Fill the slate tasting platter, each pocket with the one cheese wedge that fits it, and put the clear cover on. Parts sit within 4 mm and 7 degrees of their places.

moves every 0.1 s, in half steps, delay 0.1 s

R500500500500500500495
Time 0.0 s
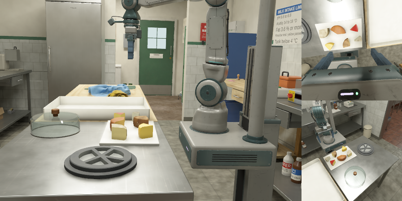C510 R478508560500600500496500600110e562443538

R497512501
R495530502500498500465
R488560506500496500500
R481594507500492500500
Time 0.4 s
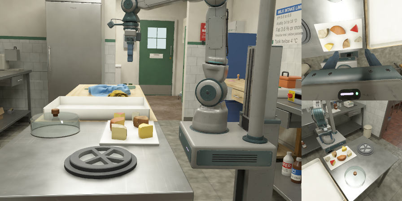C510 R477512560500600500495500600070e562443539

R476616508500490500500
R476624508500490500500
R476626508500488500500
R476626508500488500500
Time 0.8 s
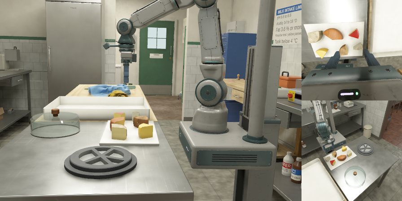C510 R472537562501600499488501599070e552444543

R476620508501490503500
R479612508501492503500
R484588506499494502500
R489558504500496500500
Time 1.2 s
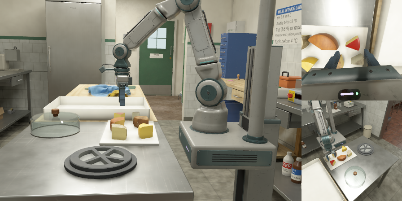C510 R468562564500600500481500598070e536448550

R495530502
hold
hold
hold
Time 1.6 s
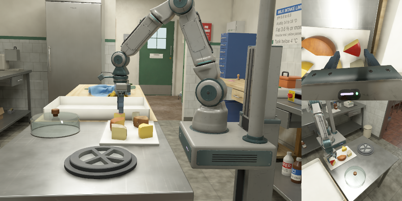C510 R466567564500600500480500598070e530450552

R500502500
R497520501
R495540502500498500497
R497546501
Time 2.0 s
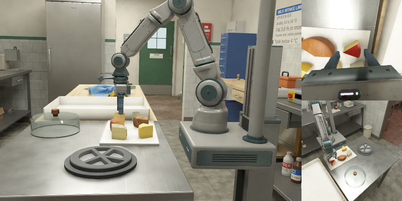C510 R466570564500600500480500598070e529450553

R500538500
R500522500499500502497
hold
R500500500500500500497
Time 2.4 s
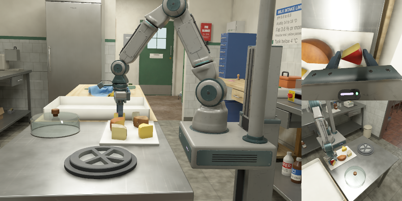C510 R465577565500600499479501598064e524453555

hold
R500500500500500500497
hold
R502500501500500500497
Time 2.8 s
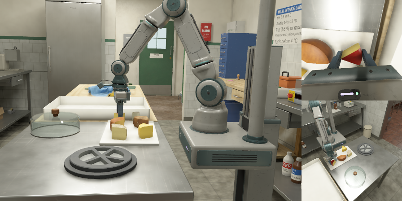C510 R466577565500600499479500598058e524453555

hold
R500498500
R500482500
R499460497
R500438487500502500500
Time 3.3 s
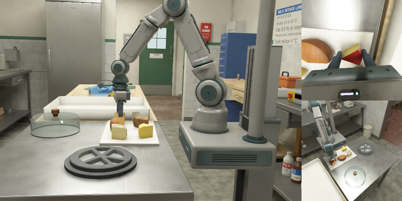C510 R466576565500600499479501598057e525453554

R498426468
R498438430500502500500
R496460396500502500500
R494482378500502500500
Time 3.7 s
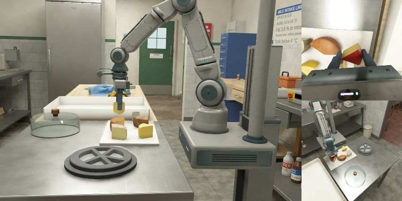C510 R465562557500600499481500598057e533448549

R494494373500502500500
R497498372500504500500
R497498372500504500500
R494500373500504500500
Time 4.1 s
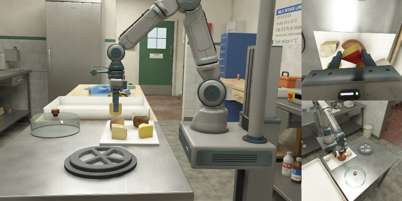C510 R465560531500600500483500598057e534448542

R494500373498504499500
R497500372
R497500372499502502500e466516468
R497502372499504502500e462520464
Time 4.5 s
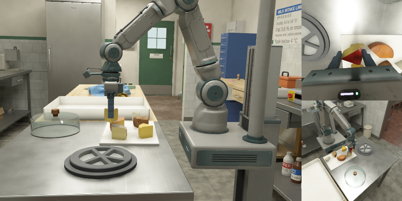C510 R464560504500600500485500599057e528450534

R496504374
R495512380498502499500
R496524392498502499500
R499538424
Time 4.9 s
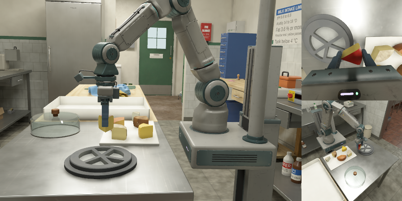C510 R464561477500600500487500599057e520455525

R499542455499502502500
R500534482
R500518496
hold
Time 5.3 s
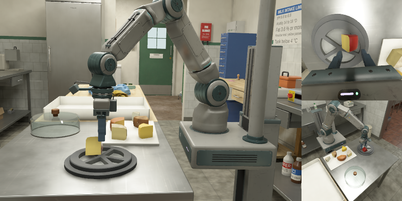C510 R463569465500600500489500599055e514460518

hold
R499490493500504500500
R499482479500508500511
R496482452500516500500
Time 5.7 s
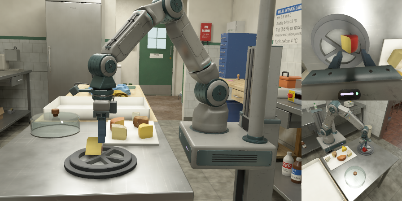C510 R463569465499600500490500599055e514460517

R492490428500526500504
R492498419500528500500
R493504426500524500500
R495508449500516500500
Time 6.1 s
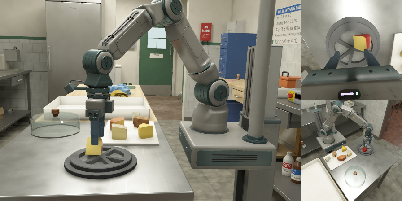C510 R462566452500600500506500600070e512464510

R497512470500510500500
R499508488
hold
hold
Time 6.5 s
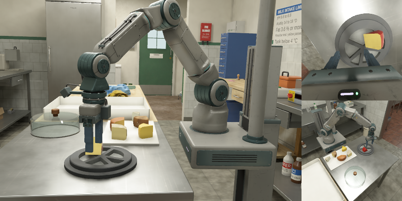C510 R462568444500600500514500599070e510468504

hold
hold
R500500504500482500500
R498500508500460500500
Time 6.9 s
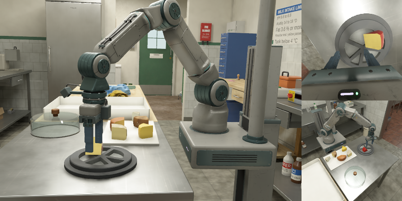C510 R462568444500600500513500599070e510468504

R496500513500432500500
R497502516500410500500
R497500516500398500500
R498500514501396498500
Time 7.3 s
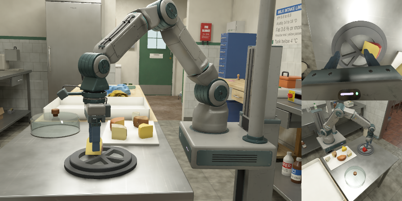C510 R461568447500600500460500592070e508468508

R498500514501394498500
R497500516501394498500e471510537
R497500516500398500500
R495500515498406499500
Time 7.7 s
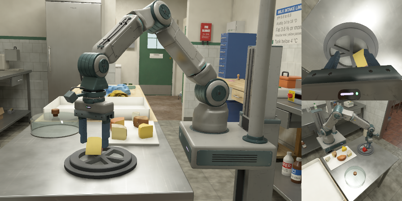C510 R460568450500600500407500538070e503469515

R497500512500428500500
R497500510500454500500
R500500504500478500500
hold
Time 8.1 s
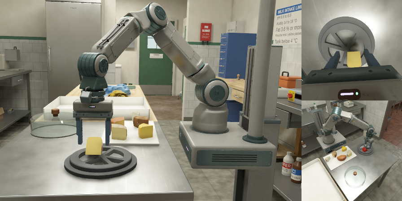C510 R460568453501600500400501493070e499470520

hold
R501488503500500500497
R499476506500494500500
R498472508500476504497
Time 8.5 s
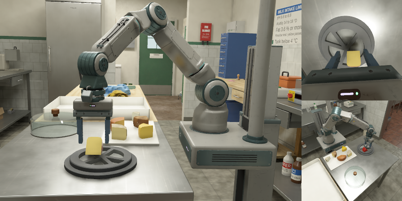C510 R460567453501600500400501491067e500470521

R497474510498454508500
R495478515497434512497
R493480519494422513500
R494484522492418512500
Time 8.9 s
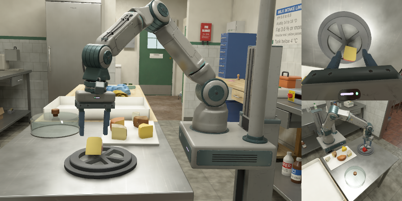C510 R459562456495600497411494455060e502467525

R495488520490416511500
R495492520489416508500e485510568
R494494522488416507500e475520575
R495496524487418505500e472528577
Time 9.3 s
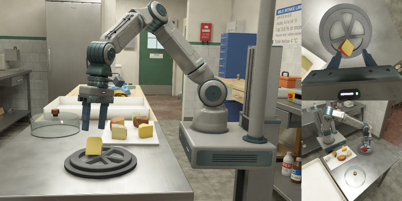C510 R458559460493599485454484413060e501466538

R497496525488424503500e472534573
R499496520490444502500e477534558
R499498515493464501500e484524539
R501498507497482501500
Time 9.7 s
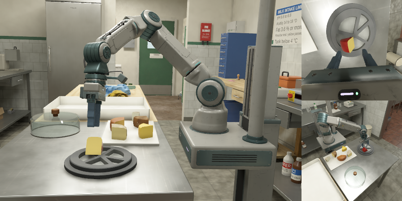C510 R457558465500597475499475403060e496473552

R499500502
hold
hold
R502514501498500499497
